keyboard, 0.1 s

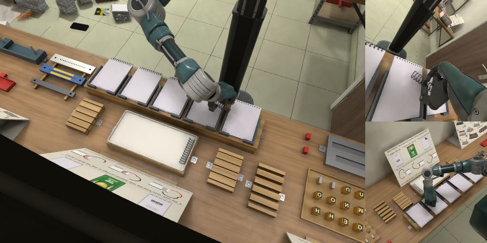R 135 719 473, 12 99 -11, 69 0 72, 7, tips 17 31 106, 18 62 108, 7 43 69, -9 41 61, -21 40 55. Base. Camera 817, 1 87 49, 100 -1 0

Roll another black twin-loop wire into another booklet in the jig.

> d13 f3 w14 q6 x2
